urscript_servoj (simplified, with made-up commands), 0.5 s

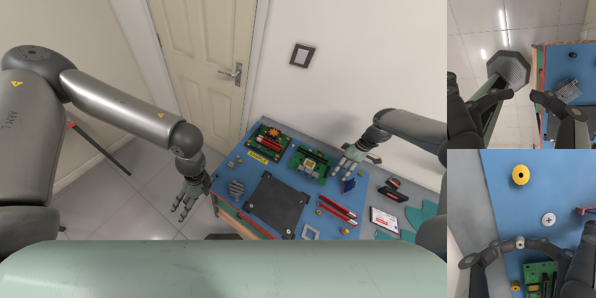R joints 83 56 -121 48 -61 22 -55, 515 -610 12, -4 3 -100, -80 60 5, 10, tips 0 -17 129, 23 101 131, 0 11 130, -23 101 131. L joints 101 21 -112 135 -70 -4 -24, 317 86 130, -3 2 -100, 71 -70 -3, 23, tips 0 22 129, 23 -102 129, 0 -19 131, -23 -103 129. Torso joints 774. Base. Head 0 54. Camera 128 -2 691, 58 0 -81, 0 -100 0
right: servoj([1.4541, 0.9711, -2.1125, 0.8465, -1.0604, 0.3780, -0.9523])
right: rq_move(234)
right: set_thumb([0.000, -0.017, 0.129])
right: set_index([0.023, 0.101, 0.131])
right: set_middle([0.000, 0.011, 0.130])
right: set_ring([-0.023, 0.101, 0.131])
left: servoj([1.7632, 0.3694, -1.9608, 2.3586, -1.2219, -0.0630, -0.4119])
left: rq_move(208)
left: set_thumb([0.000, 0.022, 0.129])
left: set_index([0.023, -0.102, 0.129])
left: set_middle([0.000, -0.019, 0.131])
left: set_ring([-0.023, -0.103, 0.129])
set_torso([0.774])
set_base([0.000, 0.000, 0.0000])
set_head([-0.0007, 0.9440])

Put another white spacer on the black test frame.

right: servoj([1.5254, 1.0074, -2.1092, 0.9021, -1.1217, 0.3502, -0.9625])
right: rq_move(255)
right: set_thumb([0.000, -0.012, 0.126])
right: set_index([0.023, 0.089, 0.140])
right: set_middle([0.000, 0.004, 0.127])
right: set_ring([-0.023, 0.089, 0.140])
left: set_index([0.023, -0.102, 0.130])
left: set_ring([-0.023, -0.103, 0.130])
set_base([0.000, 0.000, -0.0006])
